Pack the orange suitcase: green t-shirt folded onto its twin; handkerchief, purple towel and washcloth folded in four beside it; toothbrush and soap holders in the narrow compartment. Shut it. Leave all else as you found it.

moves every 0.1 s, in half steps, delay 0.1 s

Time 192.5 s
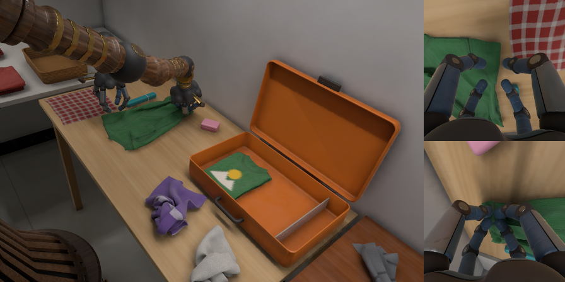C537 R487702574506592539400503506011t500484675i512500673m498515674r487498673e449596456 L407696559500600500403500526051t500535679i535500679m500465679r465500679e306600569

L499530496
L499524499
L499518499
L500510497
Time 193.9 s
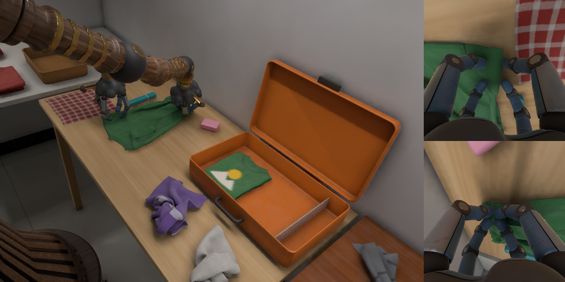C537 R487702574506592539400503506011t500484675i512500673m498515674r487498673e449596456 L407705558500600500403500526051t500535679i535500679m500465679r465500679e307604566

L500502497
L500502497
L500502497
L499502499
L499502499m500500501
Lr502500499
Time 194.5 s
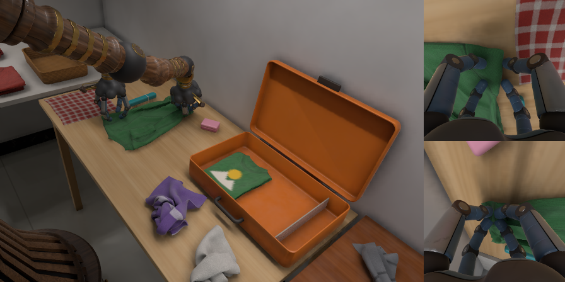C537 R487702574506592539400503506011t500484675i512500673m498515674r487498673e449596456 L407706558500600500403501526050t500535679i534500678m500465678r465500679e307604566

L500504497t500492497i490500496m500511496r513500495
Lt500485493i479500490m500521490r523500489
Lt500481491i474500487m500526486r527500486
Lt500484492i478500488m500522487r522500487
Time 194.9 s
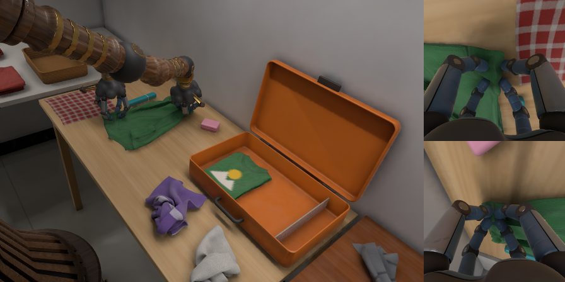C537 R487702574506592539400503506011t500484675i512500673m498515674r487498673e449596457 L407707558500600499403501526033t500527676i525500674m500475675r477500675e307604566

Li486500493m500514493r514500493
L499500499t500494498i489500495r511499495
L499504499i491500497m500510496r510498496
L500504497t500496499i492499497m500508496r508498496
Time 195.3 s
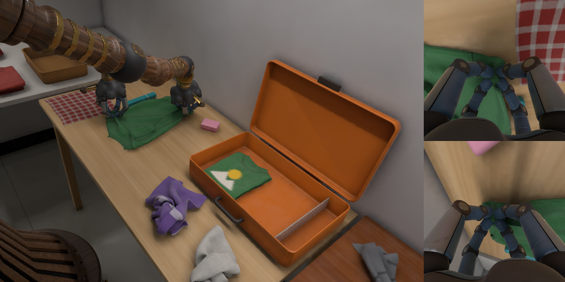C537 R487702574506592539400503506011t500484675i512500673m498515674r487498673e449596456 L407707558500600500403500526012t500517671i514501670m500486670r487502670e307605566

L500504497t500498500i495499498m500505498r505498498
Lt500500501i499499500m500501500r501498500
Lt500503502i503500502m500498502r498498502
Lt500504503i505500504m500495504r496498504
L500504497t500505503i506500504m500494504r494499504
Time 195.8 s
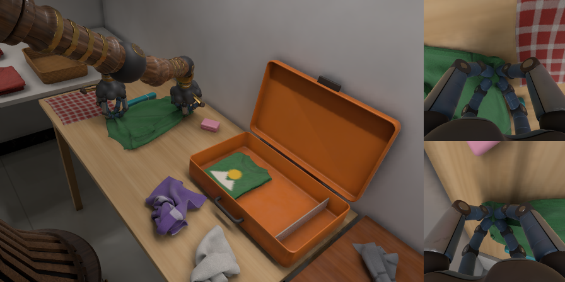C537 R487702574506592539400503506011t500484675i512500673m498515674r487498673e449596456 L407708558500600500403500526014t500519674i515500672m500485672r486501672e308605565

Lt500500501i501500502m500499502r500499501
L499504496t500496499i495499499m500504499r507499497
Lt500490495i487499493m500512493r516499491
L499502499t500486492i481499488m500519488r521499486
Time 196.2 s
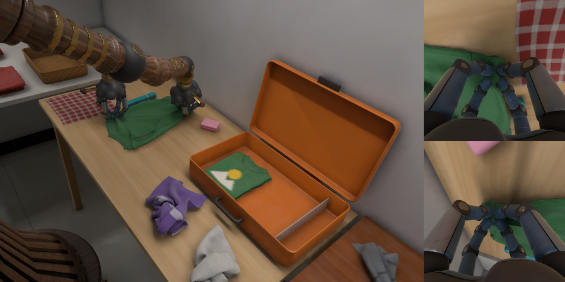C537 R487702574506592539400503506011t500484675i512500673m498515674r487498673e449596457 L407708558500600500403501526015t500519675i515501673m500485673r484501674e308605565

L499502499t500486492i481500488m500519488r521499486
hold
hold
L499504499i481500488
Lm500519488
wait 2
L499502499
hold
Lr521499486
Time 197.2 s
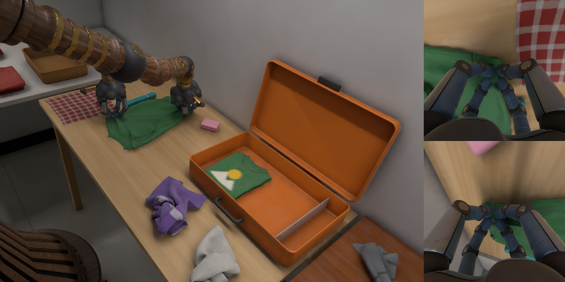C537 R487702574506592539400503506011t500484675i512500673m498515674r487498673e449596457 L407708558501600500403501526010t500516674i514500672m501486672r487501673e307605565

L499504499
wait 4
L501494496
L503482494
L506474492t500487492
L508468489
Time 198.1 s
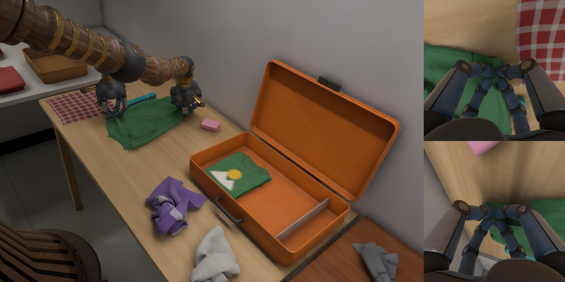C537 R487702574505592539400503506011t500484675i512500673m498515674r487498673e449596457 L407706558500600500403501526010t500516674i514500673m501486672r487501673e308605566

L513468487501492501500
L518470484501484501500
L523472480500482500500
L525474477500480500500
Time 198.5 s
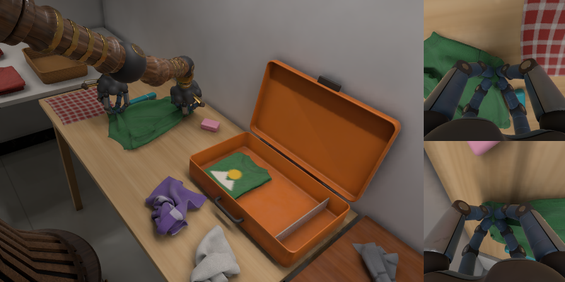C537 R487702574506592539400503506011t500484675i512500673m498515674r487498673e449596456 L410700556500600500402500520010t500516674i514501673m501486672r487501673e309604566

L528480477500478500500
L527488476501478501500m499519488
L525494477504480504500
L525498477504480504500
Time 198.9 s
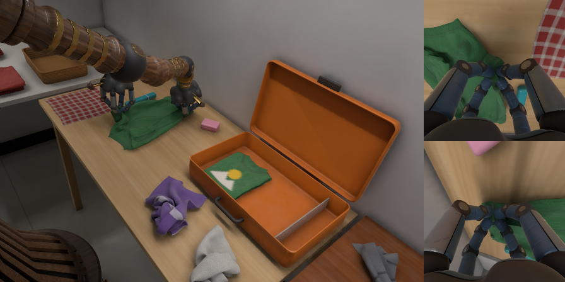C537 R487702574506592539400503506011t500484675i512500673m498515674r487498673e449596456 L416695551499600500400499503010t500516674i514501673m501487672r487501673e314607563

L524498479506480506500
L524498482507480504500
L525498477507480504500e548506491
L525500477507482507500
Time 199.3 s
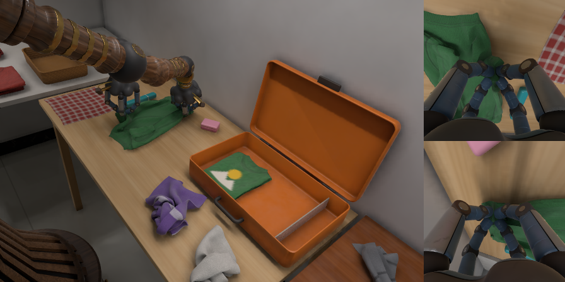C537 R487702574506592539400503506011t500484675i512500673m498515674r487498673e449596456 L422695547495600504401496488010t500516674i514501673m501487672r487501673e323611560

L527502479508482506500
L525504477508482506500
L524512479508482506500
L525518477507484504500
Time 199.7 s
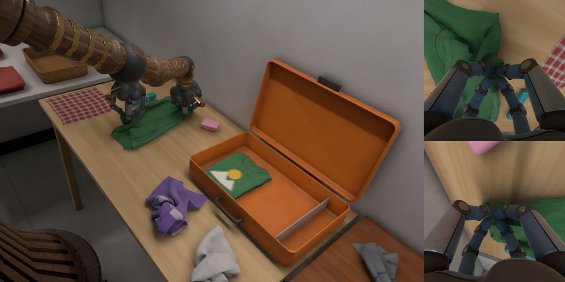C537 R487702574506592539400503506011t500484675i512500673m498515674r487498673e449596456 L427696543489599508404492473010t500516674i514501673m501487672r487501673e333612557

L521520482507486504500
L518518484507490504500
L513516484506492503500
L508512489504494501500
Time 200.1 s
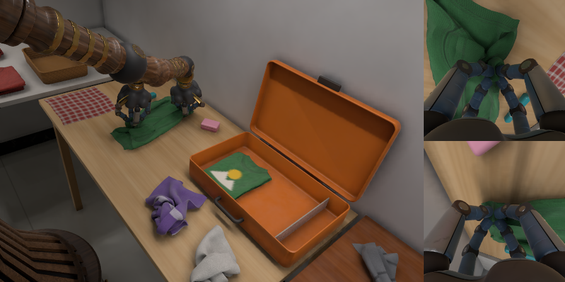C537 R487702574506592539400503506011t500484675i512500673m498515674r487498673e449596456 L432701539484598512408489462010t500516674i514501673m501487672r487501673e343614552

L504506493
hold
hold
hold
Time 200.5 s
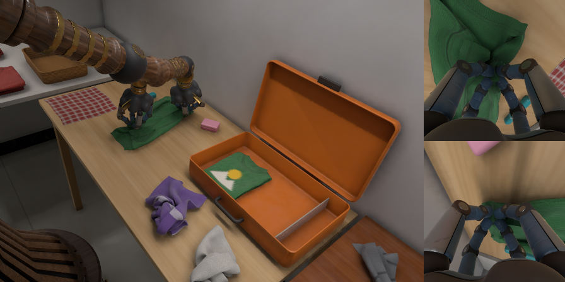C537 R487702574506592539400503506011t500484675i512500673m498515674r487498673e449596456 L433702538483598513409489460010t500516674i514501673m501487672r487501673e345615551

hold
L496498501501500501500
L492498506503502503500
L487498507503506506500
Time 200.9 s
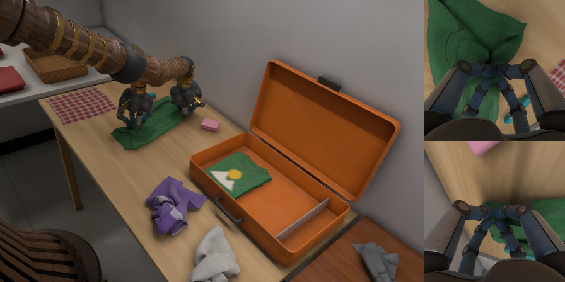C537 R487702574506592539400503506011t500484675i512500673m498515674r487498673e449596456 L433702538482598514409489460010t500516674i514501673m501487672r487501673e345615551

L486496509503506508500
L484496510504506510500t500486492
L483498509506506508500
L486498506504506507500i480499488m499519488
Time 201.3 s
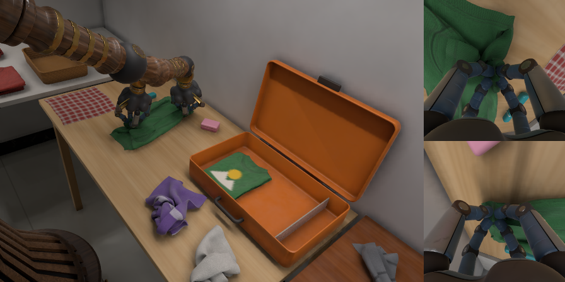C537 R487702574506592539400503506011t500484675i512500673m498515674r487498673e449596456 L430702541477596517408485464010t500516675i514501673m501487672r487501673e346613552

L490498504503504506500
L494498503i480499487
Lt500486491i479499487m499520487r522499486
hold
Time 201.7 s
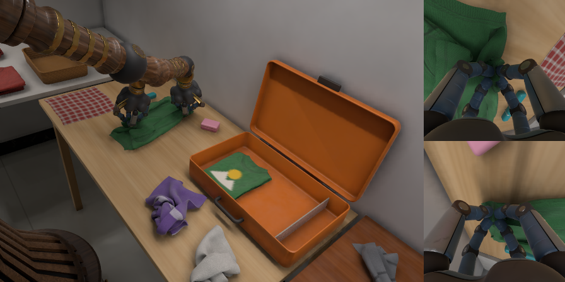C537 R487702574506592539400503506011t500484675i512500673m498515674r487498673e449596456 L428702542475595519408482466010t500516675i514501673m501487673r487501674e346613553

hold
Lt500485491
Lt500486492i480499488m499519488r520499486
Lt500496496i492499494m499507495r508499493
Lt500510501i510499502m499489502r489499501
Lt500518503i520499505m499479505r479499504
Lt500518505i522499507m499477507r477498506
Lt500510503i515500504m500486504r485499504
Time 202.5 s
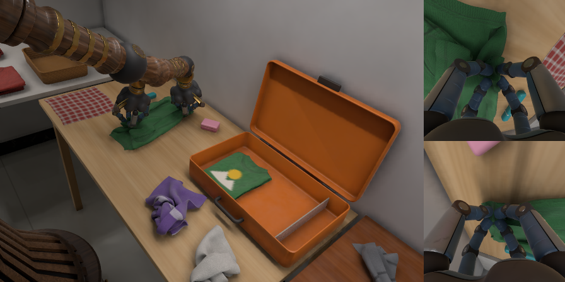C537 R487702574506592539400503506011t500484675i512500673m498515674r487498673e449596456 L428702542475595519408482466027t500525676i521500675m500478675r479501675e346613553

Li506500502r494500502
Li503500500r499500500
Lm500501500
hold
Li502500501
hold
Lm500499500
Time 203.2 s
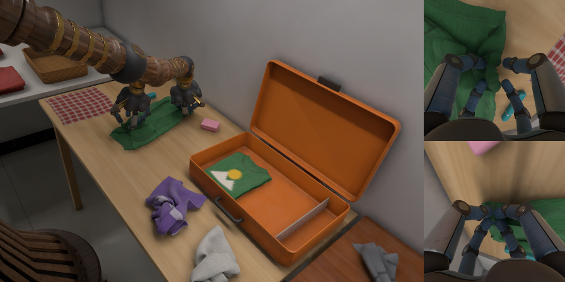C537 R487702574506592539400503506011t500484675i512500673m498515674r487498673e449596456 L428702542475595519408482466050t500535679i535500679m500466679r465500679e346613553

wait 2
L503488494e511490506
L506476494
L507466493
L507462493499502499500i499500500
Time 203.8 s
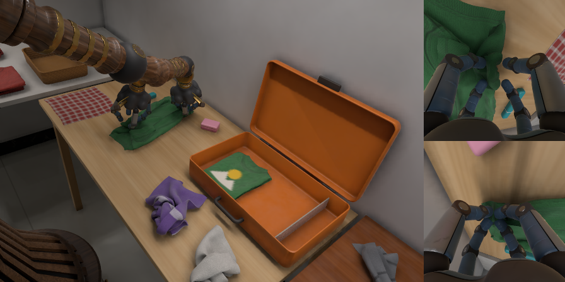C537 R487702574506592539400503506011t500484675i512500673m498515674r487498673e449596456 L429699542475595519408483466051t500535679i536500679m500465679r465500679e347611554

L506460497496504496500
L503460506493506493500
L503462517492508492500
L504466527489510489500t500499500
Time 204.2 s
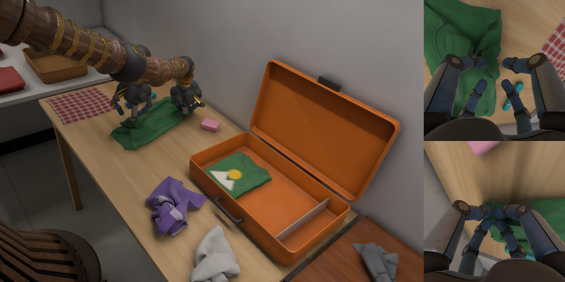C537 R487702574505592539400503506011t500484675i512500673m498515674r487498673e449596456 L430690543480597516406485470051t500535679i535500679m500465679r465500679e345610556

L504470538487510487500
L506470548489510489500e472478528
L506474559489510489500e475476528
L506480565489510489500e473480524
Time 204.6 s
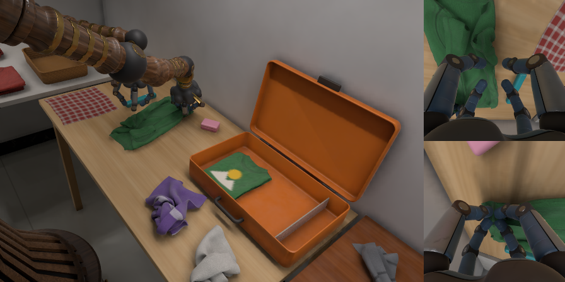C537 R487702574506592539400503506011t500484675i512500673m498515674r487498673e449596456 L432684552490599509403492479050t500534679i535500679m500465679r465500679e337606562

L503486565492508489500e476484518
L501488561493506490500e482486516
L500492548493506493500e489488511
L500496537494504494500
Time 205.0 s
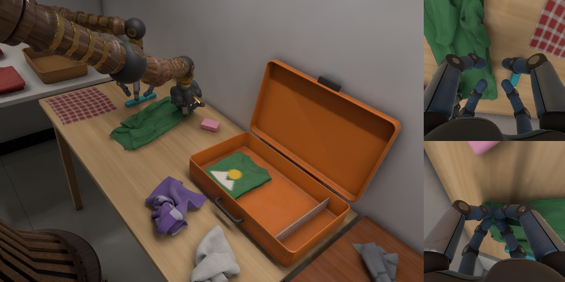C537 R487702574506592539400503506011t500484675i512500673m498515674r487498673e449596456 L433681566497600502401498485050t500534679i535500679m500465679r465500679e331603567

L500498520
hold
hold
hold
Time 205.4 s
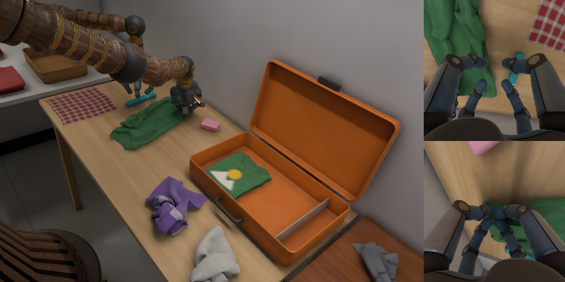C537 R487702574506592539400503506011t500484675i512500673m498515674r487498673e449596456 L433681570499600500401499487050t500534679i535500679m500465679r465500679e329602568

L494498492500500497500t500503500i502500500m500498500r498500500
L491498486499500496500t500508500i508500500m500492500r492500500
L487500482497500494500t500513500i513500500m500487500r487500500
L484500476494500492500t500516500i517500500m500483500r483500500
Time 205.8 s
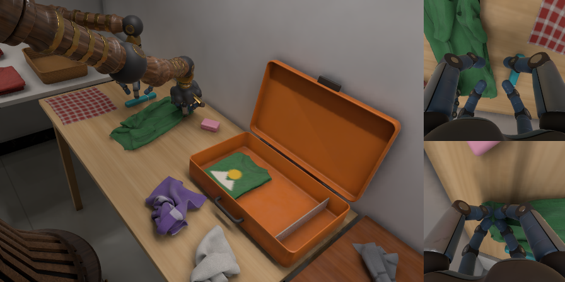C537 R487702574505592539400503506011t500484675i512500673m498515674r487498673e449596456 L432681569502600499401501487060t500540679i539500679m500461679r461500679e327603567

L483502472493500490500t500517500i518500500m500482500r482500500
L482504470492500489500t500512500
L477510469490500490500
L477514469489500489500e459522479
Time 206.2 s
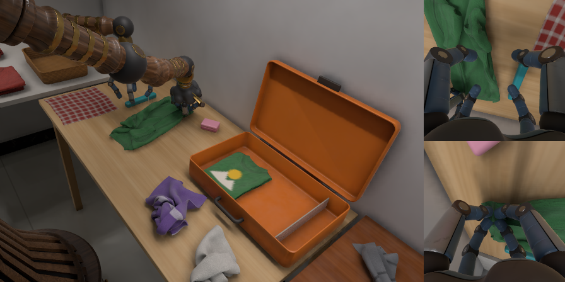C537 R487702574505592539400503506011t500484675i512500673m498515674r487498673e449596456 L428682563509599493401508486097t500559679i558500679m500442679r442500679e318607564

L480514469490500487500e458522477
L480516472490500487500e459524473
L482518476490500487500e462524470
L484518476490500487500e466522472
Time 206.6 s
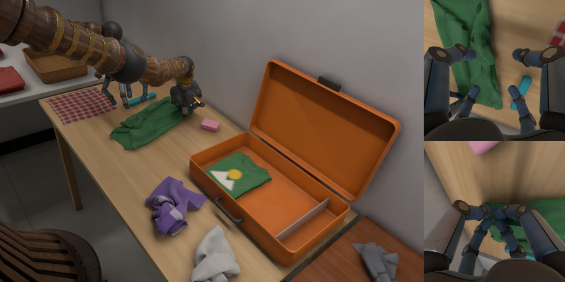C537 R487702574505592539400503506011t500484675i512500673m498515674r487498673e449596456 L424686556519597485403517485100t500559679i559500679m500440679r441500679e308613558

L486520477492500489500
L487522479493500490500
L491528480
L496532482
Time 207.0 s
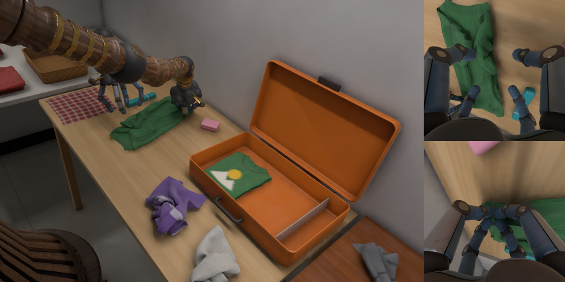C537 R487702574506592539400503506011t500484675i512500673m498515674r487498673e449596456 L422691552527594480404524484100t500559679i559500679m500440679r441500679e300618551

L499532482
L501528484
L500522489
L500516492
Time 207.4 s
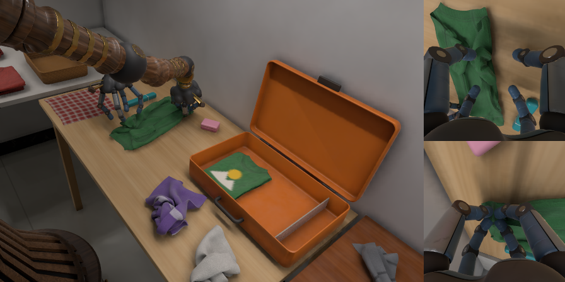C537 R487702574505592539400503506011t500484675i512500673m498515674r487498673e449596456 L421698549527594480404524484100t500559679i559500679m500440679r441500679e300620548

hold
hold
hold
L503498494
L507498490
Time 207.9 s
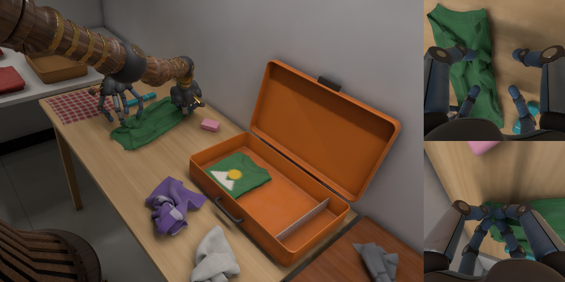C537 R487702574506592539400503506011t500484675i512500673m498515674r487498673e449596456 L421700548527594480404524484100t500559679i559500679m500440679r441500679e300621547

L511498489
L516498487
L520500483
L523500480
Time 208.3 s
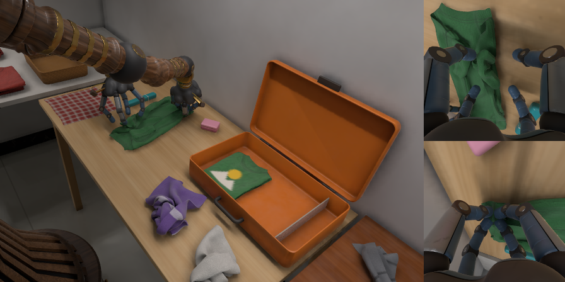C537 R487702574506592539400503506011t500484675i512500673m498515674r487498673e449596456 L424700546527594480404524484100t500559679i559500679m500440679r441500679e302622547

L524498479
L525498477
L525498477
L525498477
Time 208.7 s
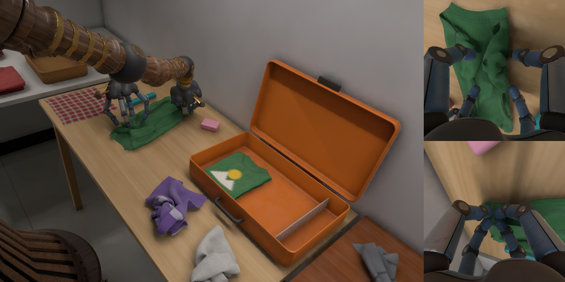C537 R487702574506592539400504506011t500484675i512500673m498515674r487498673e449596456 L430700542526594480404523484100t500559679i559500679m500440679r441500679e307623546

L525498477
L527498476e531498503
L527498476
L525498477
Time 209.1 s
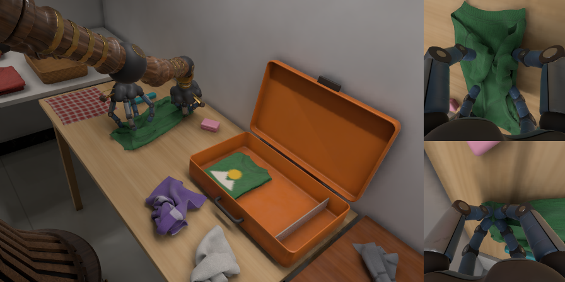C537 R487702574506592539400503506011t500484675i512500673m498515674r487498673e449596456 L436700537526594480404523484100t500560679i559500679m500440679r440500679e313623546

L528496475
L530492476
L528490477
L524490479
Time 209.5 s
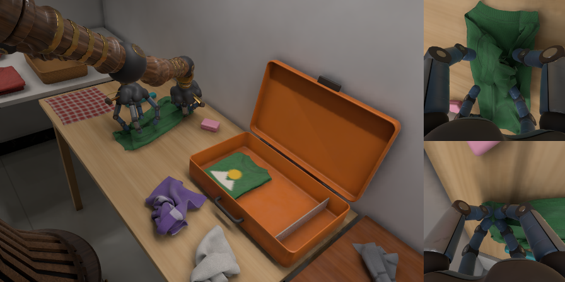C537 R487702574506592539400503506011t500484675i512500673m498515674r487498673e449596456 L442700533526594480404523484100t500560679i559500679m500440679r440500679e319624545

L520488480
L518484484
L513480487
L510474490
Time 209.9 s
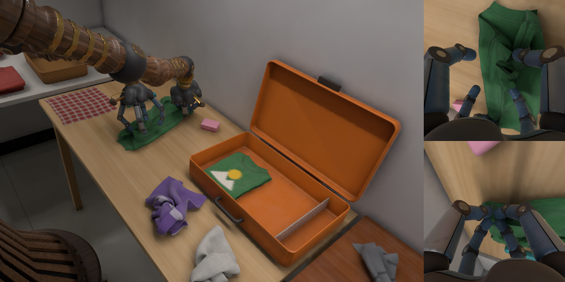C537 R487702574506592539400504506011t500484675i512500673m498515674r487498673e449596456 L447697529527594480404524484100t500560679i559500679m500440679r440500679e324623545

L508474492
L506476492
L504480493e510490513
L501484496
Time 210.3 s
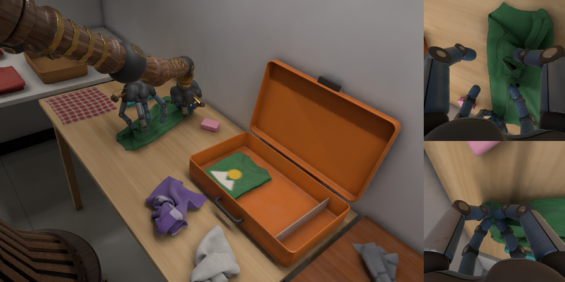C537 R487702574506592539400503506011t500484675i512500673m498515674r487498673e449596456 L449692527527594480404524484100t500560679i559500679m500440679r440500679e326623546

L500490497
L500496497
hold
hold
hold
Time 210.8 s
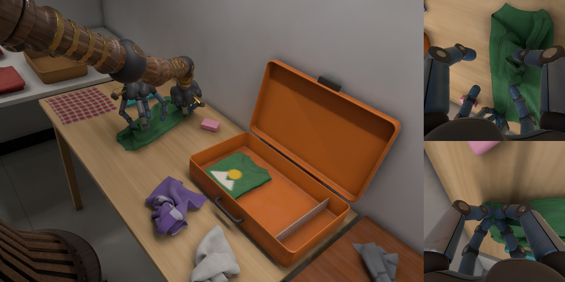C537 R487702574506592539400503506011t500484675i512500673m498515674r487498673e449596456 L449690527527594480404524484100t500560679i559500679m500440679r440500679e326622547

hold
L496498499499500499500t500497500i497500500m500502500r502500500
L493500501497500497500t500491500i492500500m500508500r507500500
L489502503497500497500t500487500i488500500m500512500r512500500
L486504506497500494500t500487500i487500500m500512500r512500500
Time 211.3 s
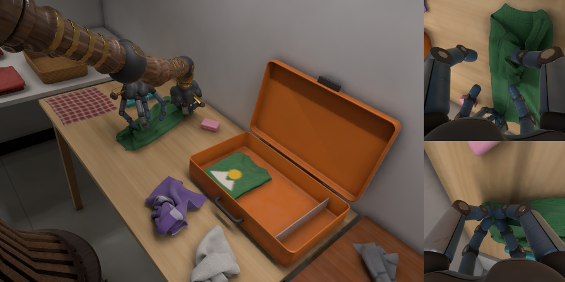C537 R487702574505592539400503506011t500484675i512500673m498515674r487498673e449596456 L448690528528594478405525484089t500554679i555500679m500445679r444500679e325622547

L484506507496500493500t500489500i487500500m500512500r512500500
L484508507494500494500i494500500m500505500r510500500
L484512507494500494500i495500500m500505500r505500500
L486514506494500492500t500498499i497500499
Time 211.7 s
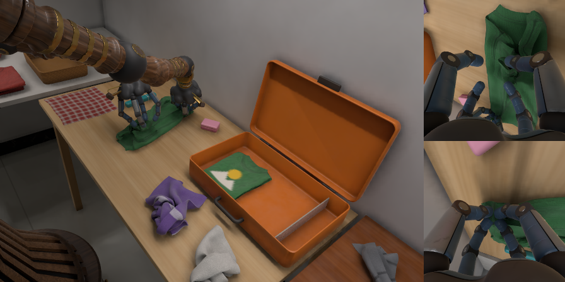C537 R487702574506592539400503506011t500484675i512500673m498515674r487498673e449596456 L445692529532591475406529483065t500541679i542500679m500456679r458500679e319624545

L489514503496500493500t500495498i492500497m500507498r505500498
L493516501497500494500t500499500i499500500m500502500r501500500
L493518501t500501501
L494520500r499500501
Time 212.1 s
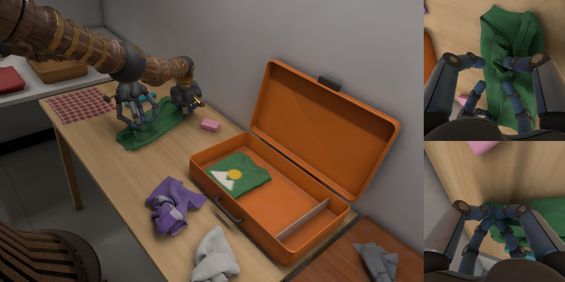C537 R487702574506592539400503506011t500484675i512500673m498515674r487498673e449596456 L443696531537589472407533482058t500538678i538500678m500461678r461500678e314626542

L496520501t500501500
L497520500500500500500
L497516497
L499510496
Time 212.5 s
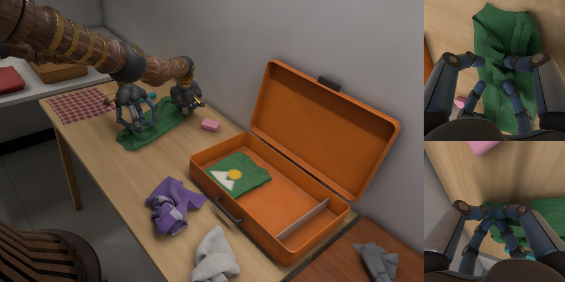C537 R487702574506592539400503506011t500484675i512500673m498515674r487498673e449596456 L443701531537589472407533482060t500539679i539500679m500460679r460500679e313627540

L500504497
Lt500501500
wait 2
L494500500
L492500503
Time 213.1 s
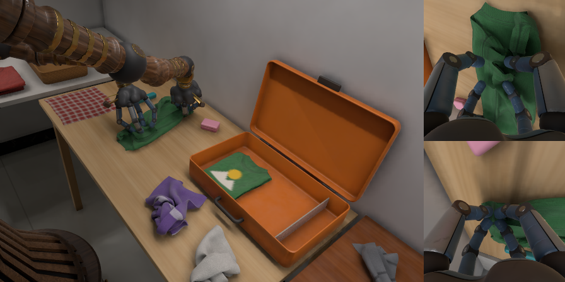C537 R487702574506592539400503506011t500484675i512500673m498515674r487498673e449596456 L443702531537589472407533482060t500540679i539500679m500460679r461500679e313627540

L487500504
L483500509
L480500511t500501501r499501501
L477500511
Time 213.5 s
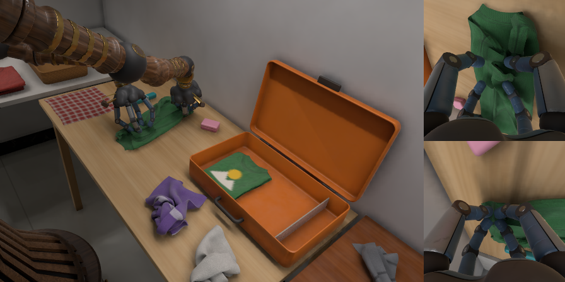C537 R487702574505592539400503506011t500484675i512500673m498515674r487498673e449596456 L440702533537589472407533482060t500539679i539500679m500460679r461499679e311627540

L477500511
L479500513
L477500514
L477500511
